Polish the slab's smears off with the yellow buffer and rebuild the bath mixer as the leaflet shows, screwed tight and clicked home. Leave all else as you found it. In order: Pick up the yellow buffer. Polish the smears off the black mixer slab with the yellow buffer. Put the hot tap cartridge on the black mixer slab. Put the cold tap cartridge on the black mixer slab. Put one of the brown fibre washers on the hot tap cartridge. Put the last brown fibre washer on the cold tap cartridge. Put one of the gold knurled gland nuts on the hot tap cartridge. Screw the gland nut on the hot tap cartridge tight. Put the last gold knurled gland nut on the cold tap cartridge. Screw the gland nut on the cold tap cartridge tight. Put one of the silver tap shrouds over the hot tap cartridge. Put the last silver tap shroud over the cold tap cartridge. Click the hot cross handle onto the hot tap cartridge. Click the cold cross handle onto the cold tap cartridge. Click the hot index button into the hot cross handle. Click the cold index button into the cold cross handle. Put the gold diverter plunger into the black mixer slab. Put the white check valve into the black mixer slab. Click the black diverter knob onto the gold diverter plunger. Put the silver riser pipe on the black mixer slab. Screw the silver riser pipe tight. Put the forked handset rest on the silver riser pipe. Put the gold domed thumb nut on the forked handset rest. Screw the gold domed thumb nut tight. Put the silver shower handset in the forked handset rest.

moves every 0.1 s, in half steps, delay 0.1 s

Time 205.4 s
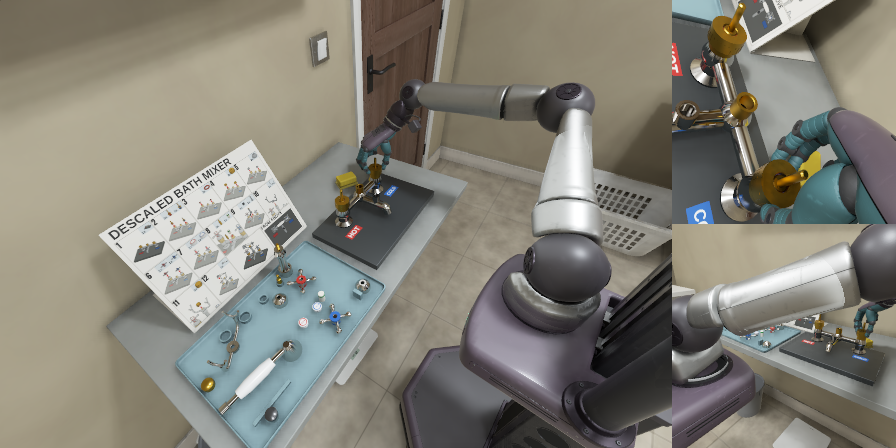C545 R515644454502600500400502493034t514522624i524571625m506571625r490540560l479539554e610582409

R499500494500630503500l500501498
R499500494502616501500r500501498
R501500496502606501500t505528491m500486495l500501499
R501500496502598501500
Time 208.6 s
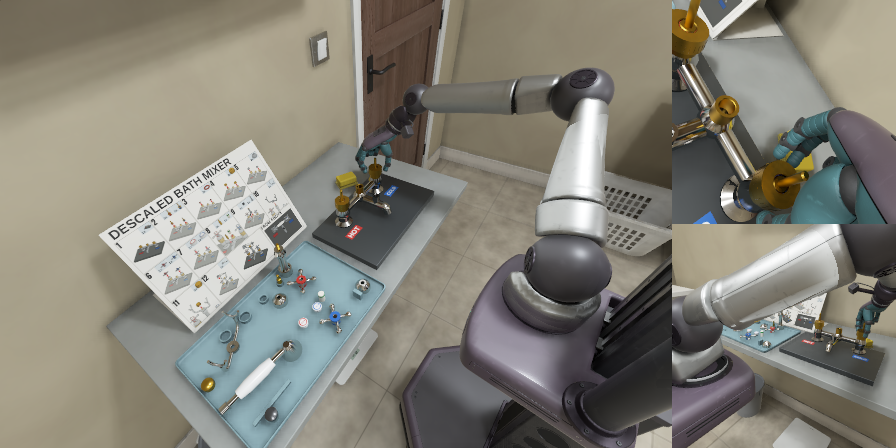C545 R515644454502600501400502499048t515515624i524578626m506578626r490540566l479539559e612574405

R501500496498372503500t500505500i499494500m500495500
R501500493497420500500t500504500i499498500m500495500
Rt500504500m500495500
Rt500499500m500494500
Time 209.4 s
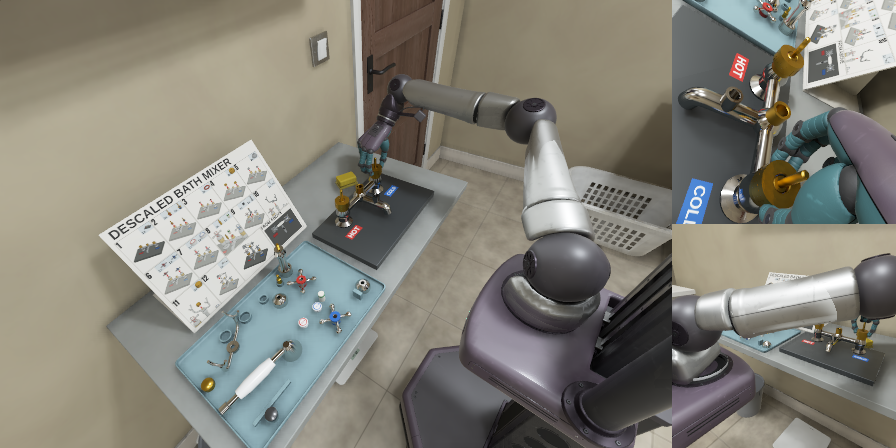C545 R515644454500600500423500436034t515521624i524571625m506570625r490540564l479539557e598592415

R503498500500598500500i498485496m500486495r500500497
R502498497500632500500l501501498
R502498497500646500500r500500497l500500498
R501498496502642501500
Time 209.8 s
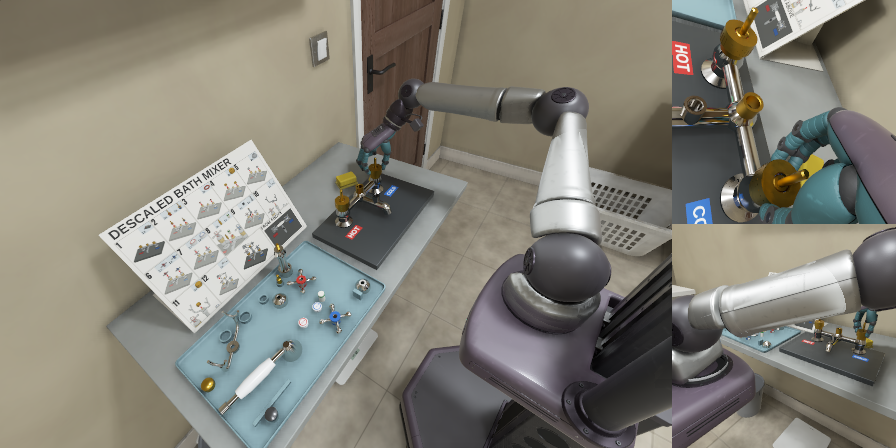C545 R515644454501600500401501484034t515522624i524571625m506570625r490540561l479540555e609585411

R501500496502634501500r500501497l500500498e450324401
R501500496502622501500
R501500496502610501500
R501500496502600501500r500501498l500501499
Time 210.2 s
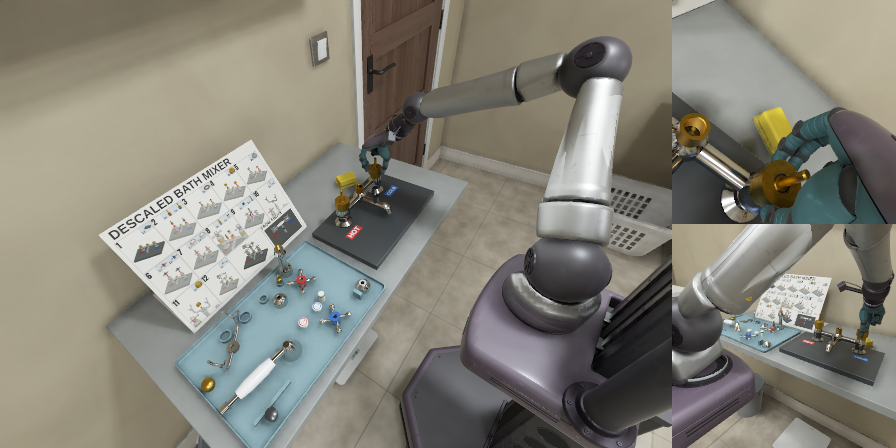C545 R515645454501600499418501557034t514522624i524570625m506570625r490541558l479540553e605558396

R501500496502596501500
R501498496500596500500t506529491r500501499l500501499e343446409
R501498496500596500500
R500498497501600498500r500501499l500501499
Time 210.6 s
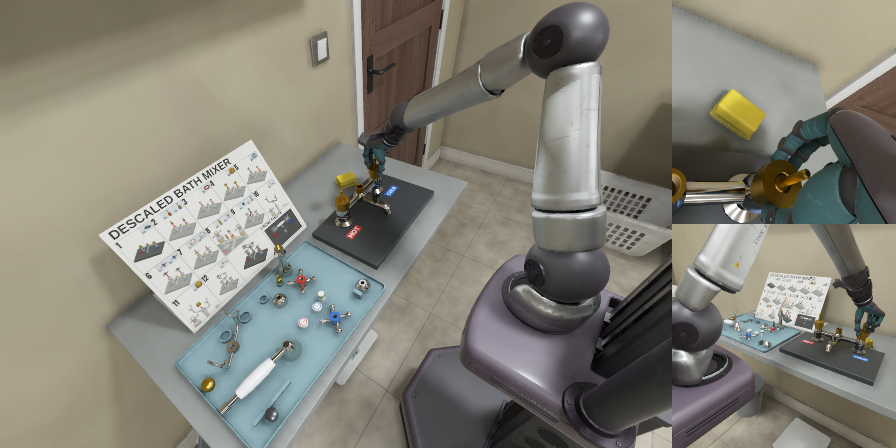C545 R515645454500600499461501592034t514522624i524571625m506570625r490542557l478541551e579541379

R500498497501616498500e387510463
R500498497501626498500t503522494i499489498m500490497
R500498497503598500500t501508498i499496499m500496499
R498496496t500499500i500501500m500501500r500499501l500499501
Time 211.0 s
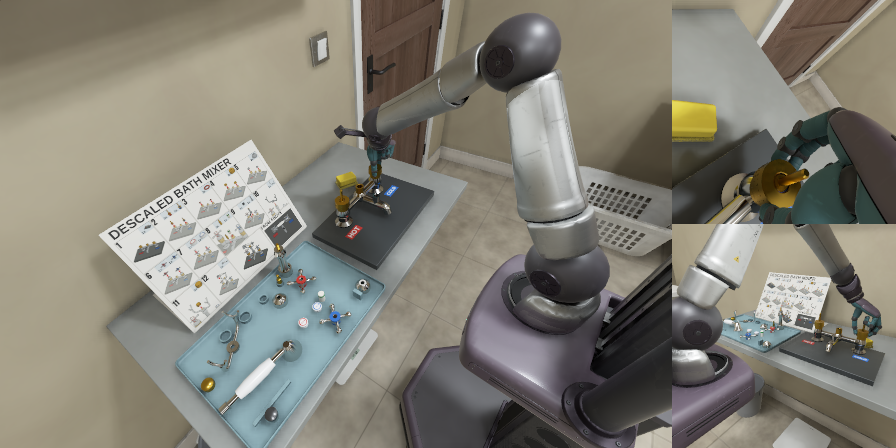C545 R515644454499600499525501597034t515522624i524571625m506570625r490542556l478542551e560541371

R500496497501520498500t500497500i500503500m500503500
Rt500495500i500505500m500505500
Rt501493500i500507500m500506500r500500503l501498502
Rt500496500i500504500r500499504l501498505
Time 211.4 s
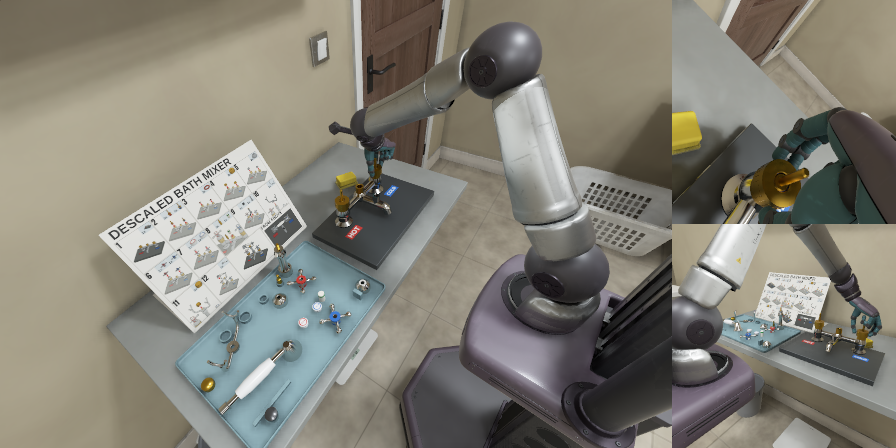C545 R514644454500600500539500592043t514518624i524576625m506575625r490541557l478541552e555543371

Rm500502500r499501505l501499505
R501500498500492500500r500499505
R503500500500452500500t500501500r500499505
R503500500500406500500r500499503l500500502
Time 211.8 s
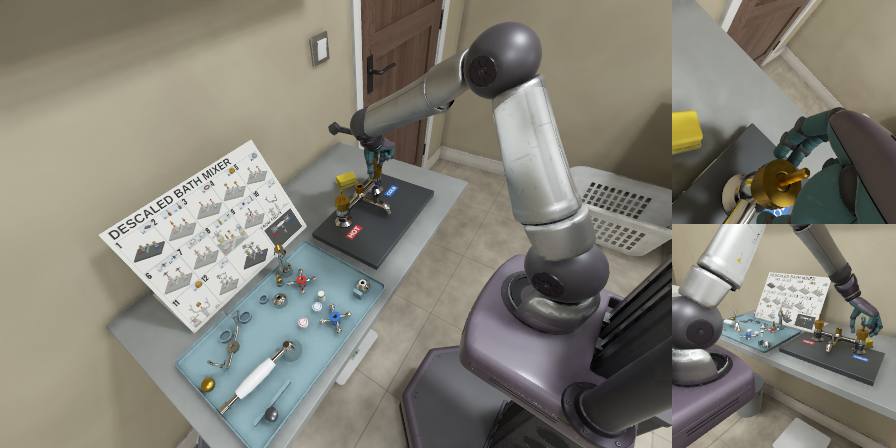C545 R514644453500600500537500593049t515515624i524579625m506579625r490541563l479539557e555543371

R504498498500386500500r500500502
R502498497500388500500l500500502e605486531
R501498498502398501500
R502500501500402503500
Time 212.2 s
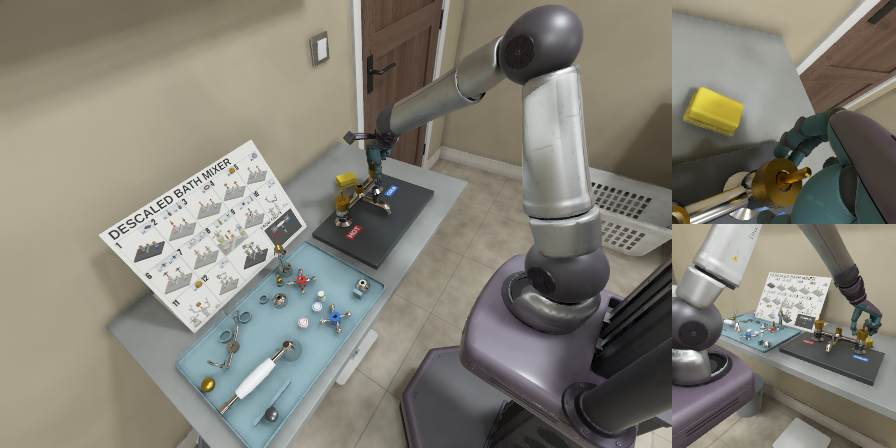C545 R515645453501600499477501597048t515515624i524579625m506579625r490540566l478539559e567539372

R502498501500406503500
R502496501500406503500
R502494501500402503500
R502492501500390503500e665654613
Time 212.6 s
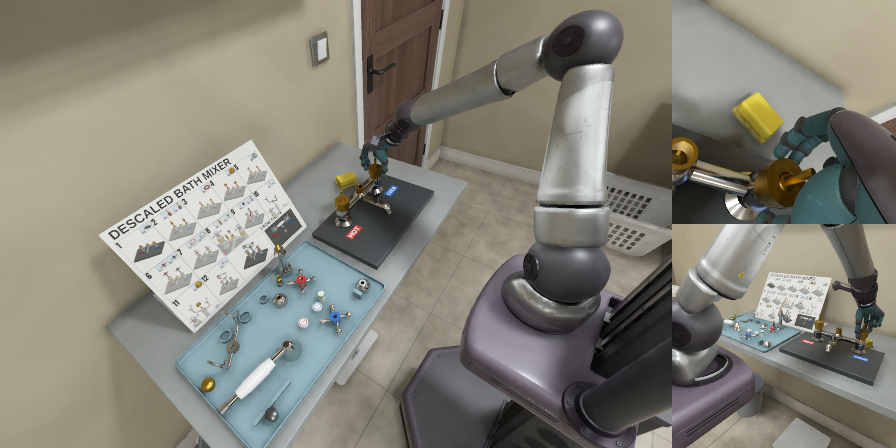C545 R514645453502600499429502570048t515515624i524579625m506579625r490540566l478539559e590545385

R503490502499378504500e634682611
R504490505499366504500e576692604
R505492504499356504500t500505500i500495500m500495500e506676593
R503496500498350503500e440646580
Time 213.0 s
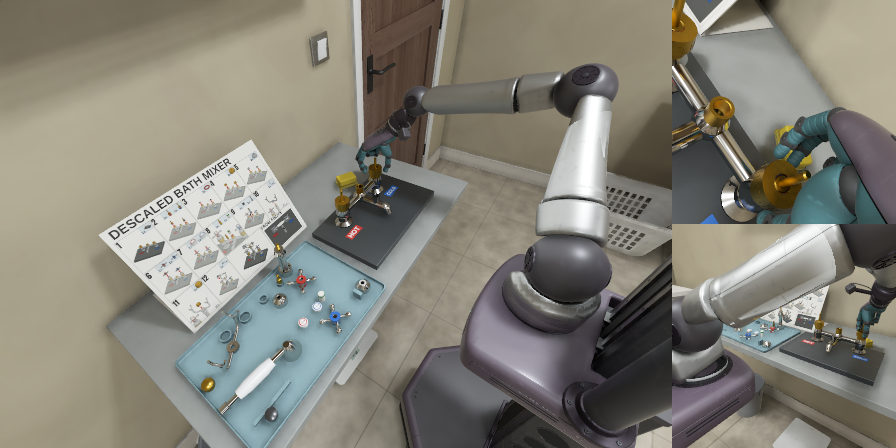C545 R515644454502600501400502507048t515516624i524578625m506578625r490540566l478539559e612571404

R502498497498358503500i500495500m500495500
R501500496496400502500t500504500i500495500m500495500
R502500494497446500500i499500500m500499500
Rt500504500m500501500
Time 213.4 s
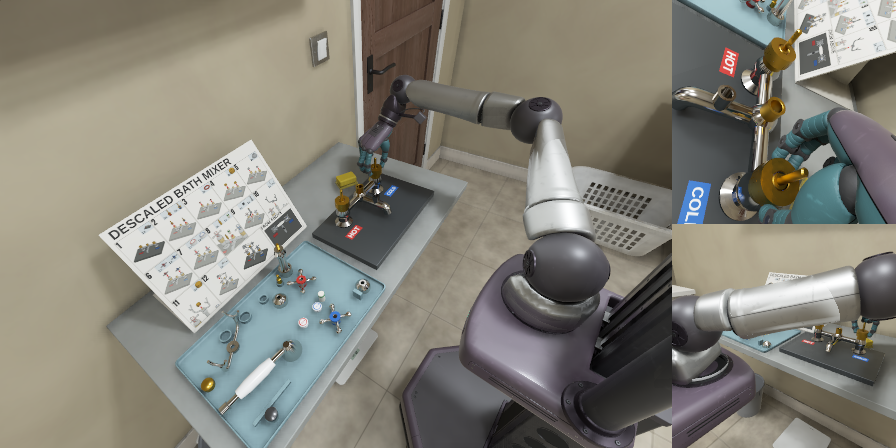C545 R514644454500600500421500439037t515521624i524573625m506572625r490540566l478539559e601591415

Rt500506499i499496499m500497499r500500499
R500498497t502516496i499490498m500490497r500500497l501500498
Rt503525493i499485497m500484495
R500498497500532500500t503526492i499485497r500500497l501500497
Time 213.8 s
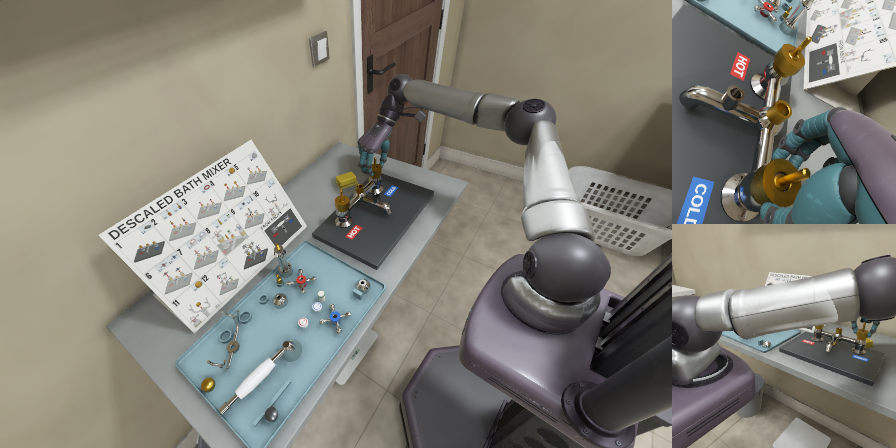C545 R515644454500600500424500435035t515523624i523573625m506572625r490540564l479539558e598592415

R500498497500580500500t503527492i499485497m499485495r500500497e575462475
R500498497500622500500r500500497l500500498
R498498496502644501500r500500497l500500498
R498498496502644501500r500500497l500501498
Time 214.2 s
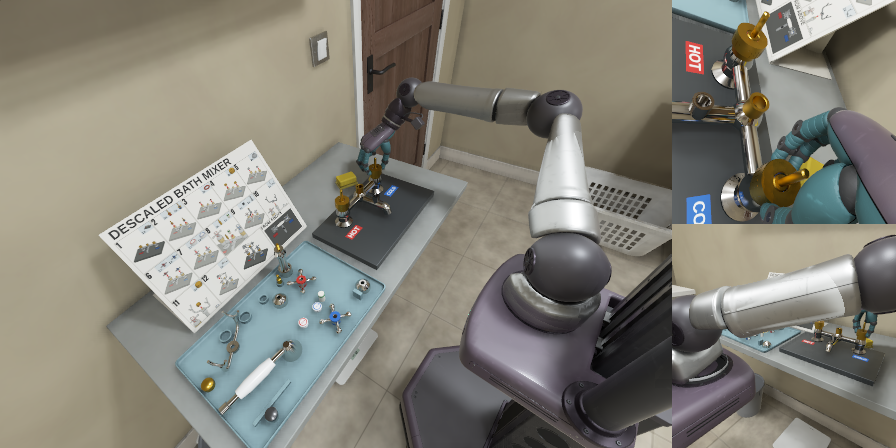C545 R515644454501600500403501476034t515523624i524571625m506571625r490540561l479539555e608587412

R499500494502636501500
R499500494500626503500t504529491i498487497r500501498l500501498
R499500494500614503500e373346394
R499500494502604501500
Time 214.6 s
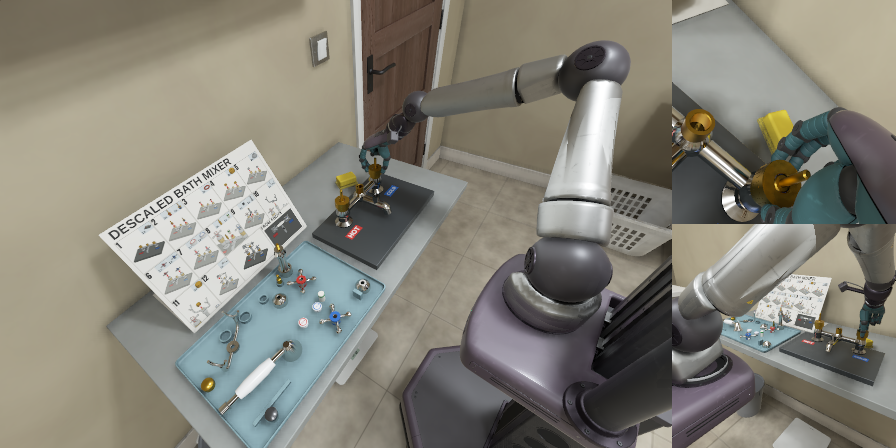C545 R515645454501600499415501552034t513522624i524571625m506570625r491540558l479541553e607560397

R498500496502596501500r499501499l500501498
R498500496503594500500
R500498497502594501500e353462419
R500498497503596500500t506528491r500501499
